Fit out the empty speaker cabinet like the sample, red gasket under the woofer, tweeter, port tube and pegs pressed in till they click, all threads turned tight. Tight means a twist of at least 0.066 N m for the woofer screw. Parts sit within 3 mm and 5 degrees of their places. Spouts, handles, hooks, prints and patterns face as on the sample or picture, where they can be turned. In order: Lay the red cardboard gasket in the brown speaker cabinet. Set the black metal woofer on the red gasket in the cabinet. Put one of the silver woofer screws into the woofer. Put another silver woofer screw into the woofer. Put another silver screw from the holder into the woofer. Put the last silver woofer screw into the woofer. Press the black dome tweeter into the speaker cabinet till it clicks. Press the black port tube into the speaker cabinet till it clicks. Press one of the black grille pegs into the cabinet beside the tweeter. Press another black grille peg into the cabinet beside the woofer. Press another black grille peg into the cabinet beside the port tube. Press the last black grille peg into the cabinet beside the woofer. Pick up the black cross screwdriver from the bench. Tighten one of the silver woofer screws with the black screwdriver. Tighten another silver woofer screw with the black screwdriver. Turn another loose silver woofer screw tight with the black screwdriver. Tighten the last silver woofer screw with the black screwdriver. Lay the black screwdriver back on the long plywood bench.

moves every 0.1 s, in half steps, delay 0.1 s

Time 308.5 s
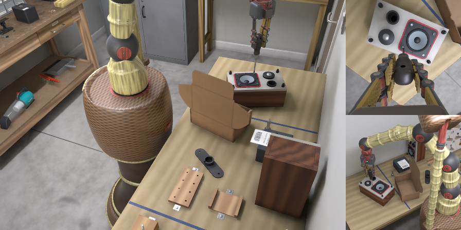C541 R580665548500600500417500444029e487549529

R495496497502378501500
R495496497499380502500
R497496498499380502500
R497496498502378501500
R497496498502378501500
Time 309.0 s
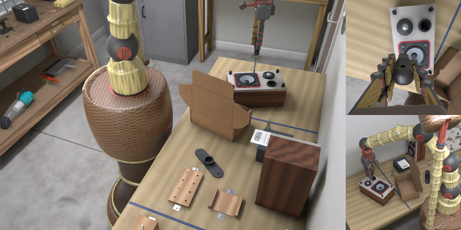C541 R580665548500600500514500401029e487549529

R497496498502378501500
R498496499502378501500
R499496497502380501500
R499498497500380500500
R498498499500380500500
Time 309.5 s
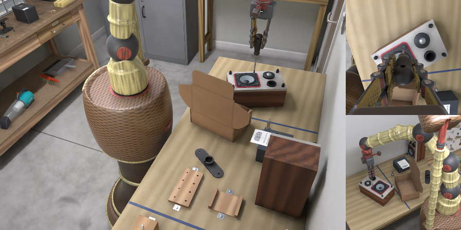C541 R580665547500600500595500470029e487549529

R498496499500390500500
R498496499502408501500
R498504499502446501500
R498512499501486498500
R494510498500534500500
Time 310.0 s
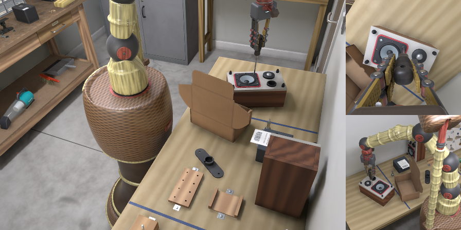C541 R580666547500600500594500533029e488549529

R494510498500574500500
R494510498500602500500
R494510498500616500500
R493510500498622499500
R493510500498624499500
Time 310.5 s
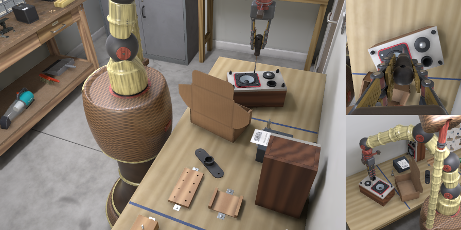C541 R580666547500600500585500448029e488549529

R493510500500624500500
R494510498500624500500
R493510500500624500500
R493510500498624499500
R493510500498624499500
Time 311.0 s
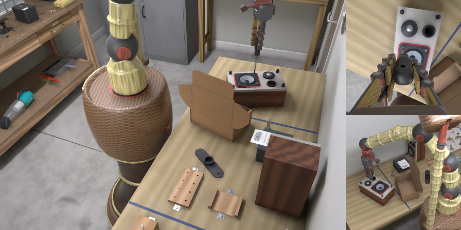C541 R580666548500600500490500401029e488549529

R496510499500624500500
R496510499500624500500
R496510499500624500500
R496510499500624500500
R496510499500624500500
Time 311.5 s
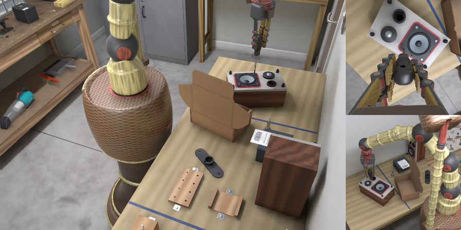C541 R580666548500600500406500466029e488550529

R496510499498624499500
R496510499498624499500
R495510497501622498500
R495510497501620498500
R495510497500612500500
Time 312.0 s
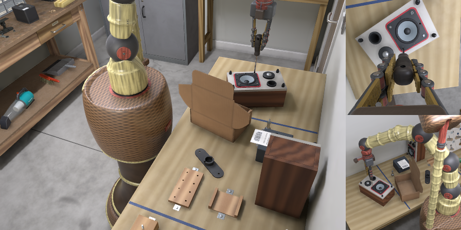C541 R580666548500600500428500569029e488550529

R497510498500596500500
R497510498500558500500
R494510498500522500500
R494510498
hold
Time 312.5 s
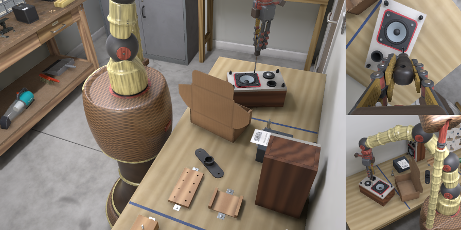C541 R581666548500600500465500594029e488550529

R494508498
R496502499
R496494499500496500500
R494492498500464500500
R493492500502428501500
R493494500502400501500
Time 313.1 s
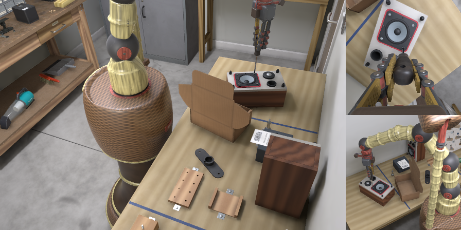C541 R581666548500600500448500586029e488549529

R493496500502386501500
R494496501502380501500
R496496499501378503500
R494496498501378503500
R494498498502380501500
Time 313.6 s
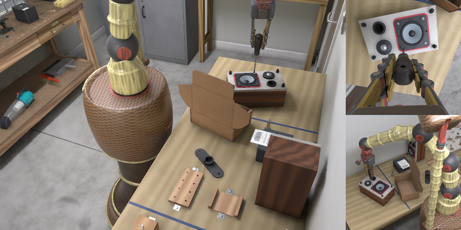C541 R580665548500600500400500496029e487549529

R494498498502380501500
R494496498502378501500
R495496497501378503500
R495496497501380503500
R497498498501380503500
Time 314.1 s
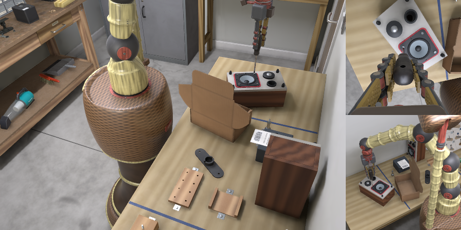C541 R579665548500600500460500408029e487549529

R497498498502378501500
R497498498502378501500
R496496495502378501500
R498496496501378503500
R499496497501380503500
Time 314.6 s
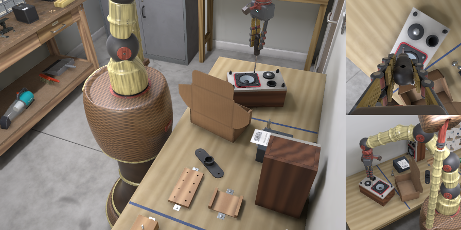C541 R579665547500600500565500424029e487549529

R500498500502380501500
R498498499502380501500
R498496499502390501500
R497498501502408501500
R497506501500446500500
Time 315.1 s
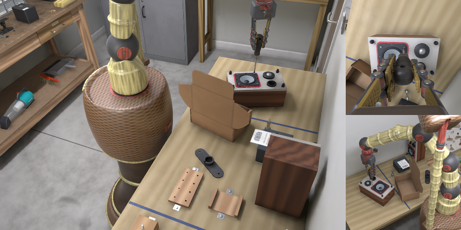C541 R580665547499600500598500519029e488549529

R496512499500486500500
R494510498500534500500
R494510498502574501500
R494510498500602500500
R494510498500616500500
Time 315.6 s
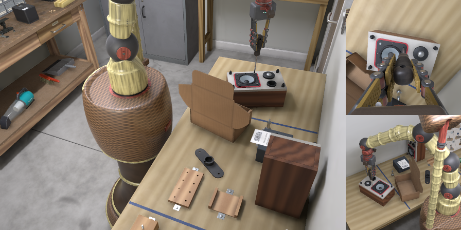C541 R580666547500600500600500500029e488549529

R494510498500622500500
R494510498500624500500
R493510500500624500500
R493510500500624500500
R493510500500624500500
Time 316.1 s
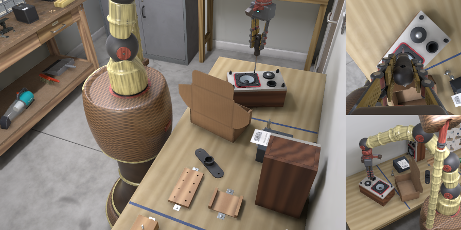C541 R580666548500600500545499410029e488549529

R493510500500624500500
R493510500500624500500
R494510501500624500500
R496510499500624500500
R496510499502624501500
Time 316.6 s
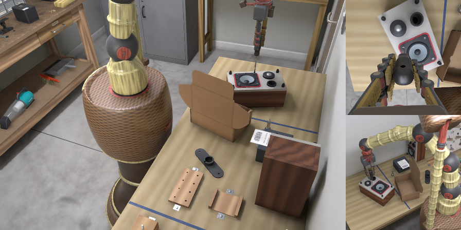C541 R580666548500600499439499421029e488550529

R496512499502624501500
R496512499500624500500
R496512499500624500500
R497512498500624500500
R497512498500624500500
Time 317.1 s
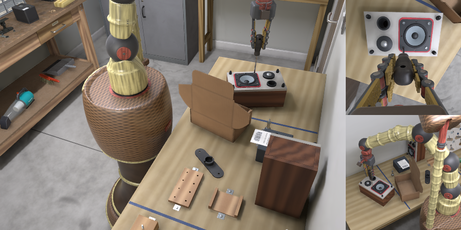C541 R580666548500600500402500521029e489550529

R495512497500622500500
R495512497500612500500
R495512497500594500500
R495512497502558501500
hold
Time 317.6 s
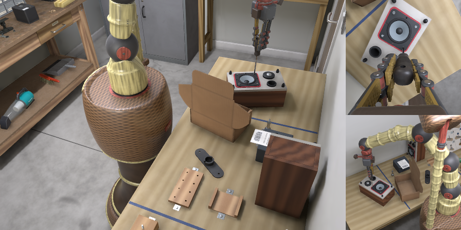C541 R581666548500600500461500592029e489550529

hold
hold
R493502500
R493494500499496502500
R493492500501466503500
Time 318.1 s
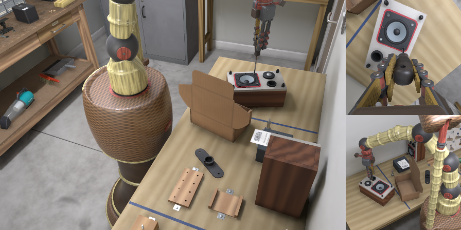C541 R581666548500600500463500593029e488550529

R493492500502428501500
R493492500502400501500
R493494500502386501500
R494496501502380501500
R496498499502380501500
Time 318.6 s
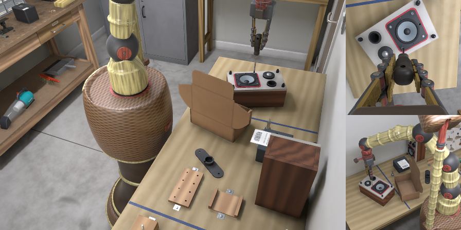C541 R580665548500600500404500530029e487549529

R496498499501380503500
R494498498501378503500
R492496497501378503500
R492496497502378501500
R493496496501380503500
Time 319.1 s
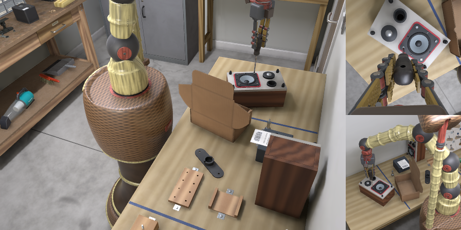C541 R579665548501600500432500427029e486549529

R495496497501380503500
R497498498501378503500
R498498496502378501500
R498498496502378501500
R498498496502378501500
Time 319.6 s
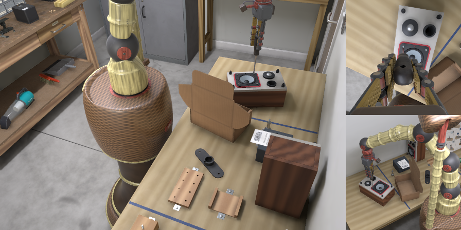C541 R579665547500600500536500407029e487549529

R498498496500380500500
R499498497500380500500
R500498500500378500500
R500498500500380500500
R498498499502390501500
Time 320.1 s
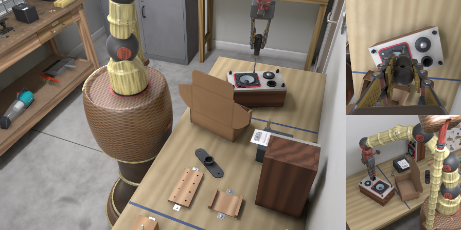C541 R580665547500600500600500491029e488549529

R498500499502408501500
R498508499500446500500
R497514498500486500500
R497516498499536497500
R494516498498576499500
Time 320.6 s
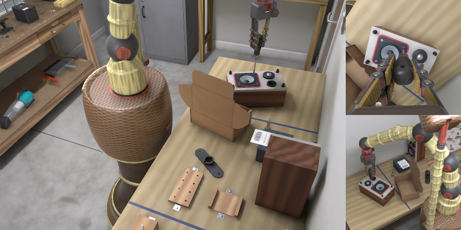C541 R580665547500600500597500524029e488550529

R496516499498602499500
R494516498498616499500
R494516498498622499500
R493516500498624499500
R493516500498624499500
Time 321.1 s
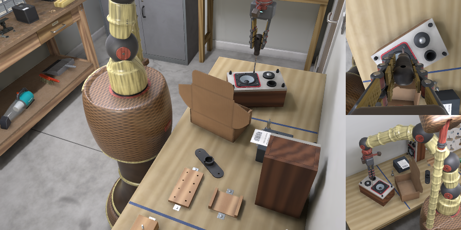C541 R580665547499600500571500430029e488550529

R493516500498624499500
R493516500498624499500
R493518500498624499500
R493518500498624499500
R493518500498624499500
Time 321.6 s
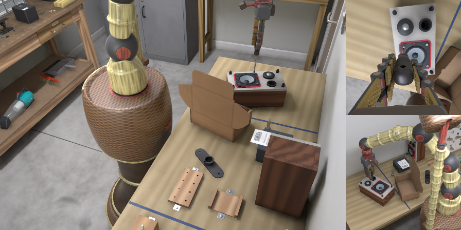C541 R580665548500600500468500405029e488549529

R496518499497624501500
R496518499499624502500
R494518498499624502500
R494518498500624500500
R494518498499624502500
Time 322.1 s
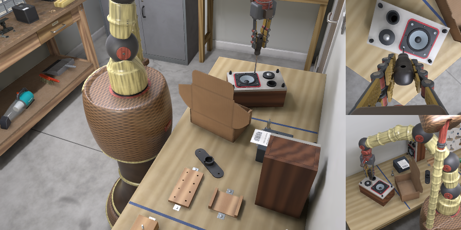C541 R580665548500600500401500488029e488550529

R494518498499624502500
R495518497499624502500
R495518497499624502500
R493518496499614502500
R493518496499596502500
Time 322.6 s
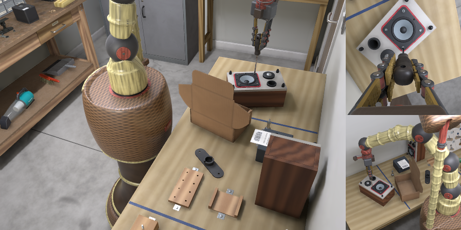C541 R581665548500600501443499582029e489550529

R493518496499558502500
R492518497499522502500
hold
hold
R492506497499502502500
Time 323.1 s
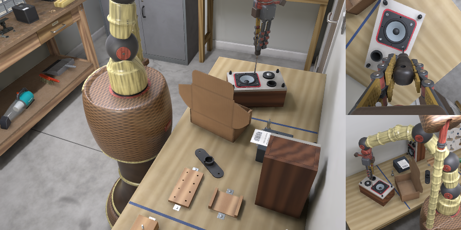C541 R581665548500600501466499594029e489550529

R492496497499496502500
R492494497499464502500
R493492500500428500500
R494490501501400498500
R493492500503386499500
